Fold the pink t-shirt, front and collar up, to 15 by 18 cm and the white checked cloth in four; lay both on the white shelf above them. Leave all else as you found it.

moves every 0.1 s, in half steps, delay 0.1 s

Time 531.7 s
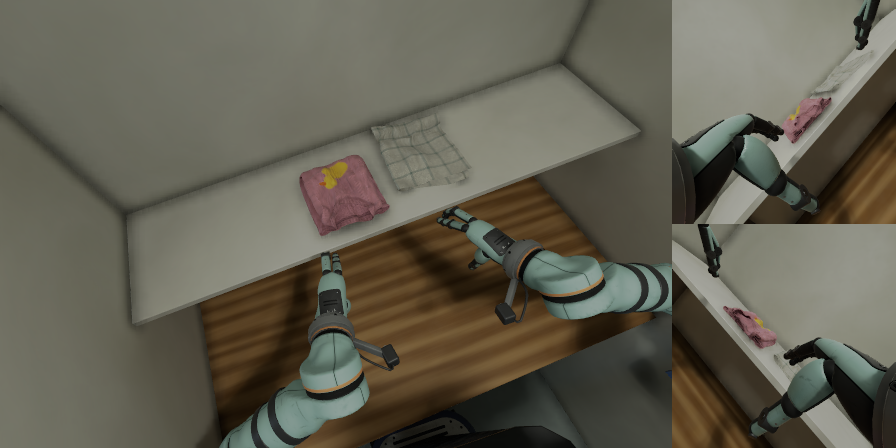C558 R538649329472588538453453575081t512489603i518589604m504590605e631648297 L484648311496588547513547413081t513511603i518410604m504410605e437660234

hold
hold
hold
hold
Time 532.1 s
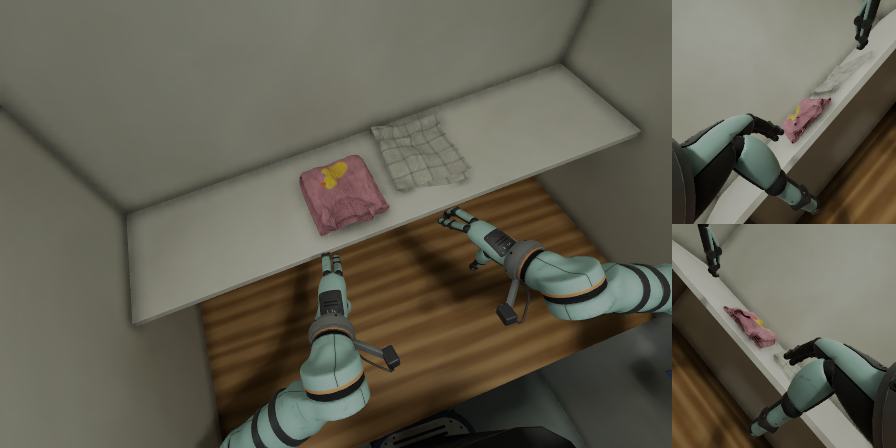C558 R538649329472588538453453575081t512489603i518589604m504590605e631648297 L484648311496588547513547413081t513511603i518410604m504410605e437660234

hold
hold
hold
hold
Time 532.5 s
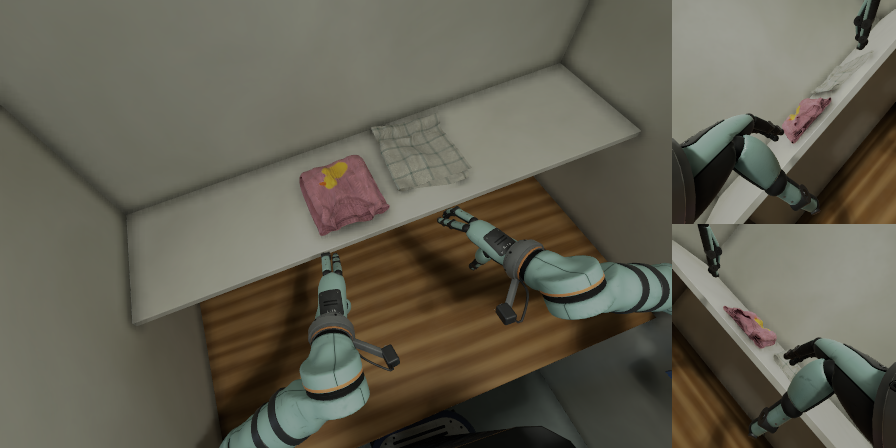C558 R538649329472588538453453575081t512489603i518589604m504590605e631648297 L484648311496588547513547413081t513511603i518410604m504410605e437660234

hold
hold
hold
hold
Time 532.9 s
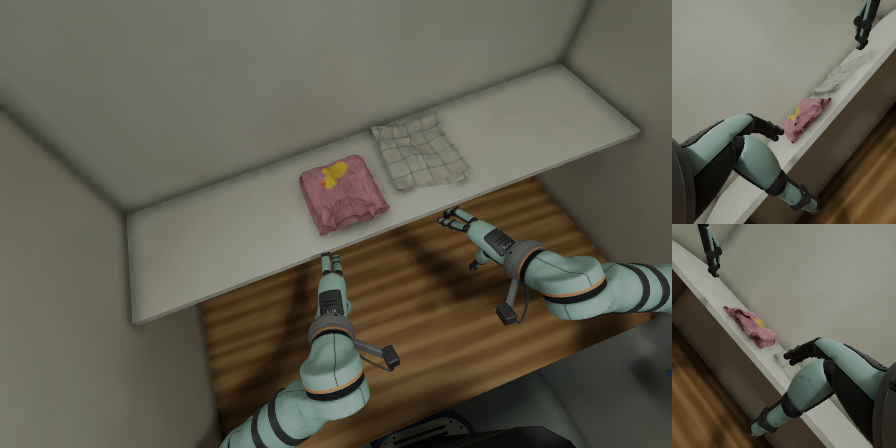C558 R538649329472588538453453575081t512489603i518589604m504590605e631648297 L484648311496588547513547413081t513511603i518410604m504410605e437660234

hold
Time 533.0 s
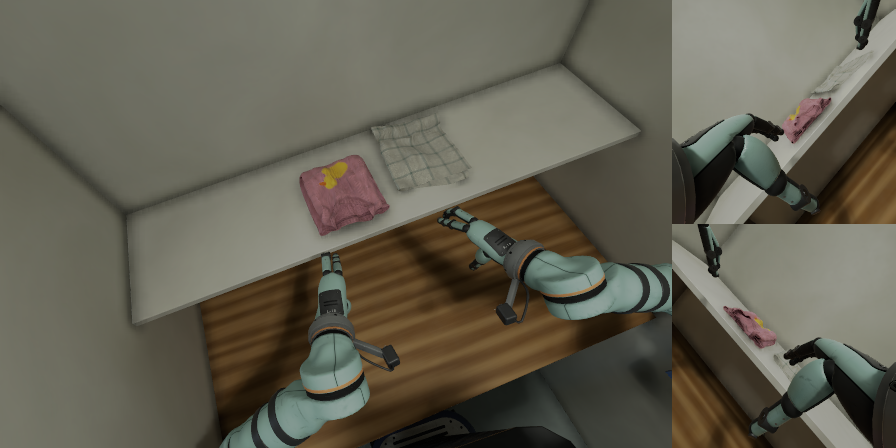C558 R538649329472588538453453575081t512489603i518589604m504590605e631648297 L484648311496588547513547413081t513511603i518410604m504410605e437660234

hold
hold
hold
hold
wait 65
done
